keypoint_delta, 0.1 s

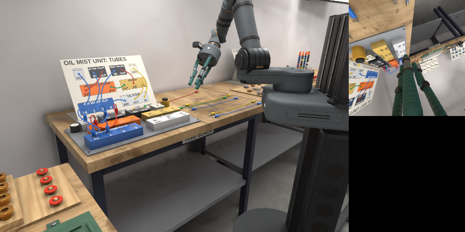R 93 201 1021, -42 68 -60, 89 19 -41, 28. Base. Camera 1184, 0 33 94, 100 0 0

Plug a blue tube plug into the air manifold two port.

R533514510495497501491487490
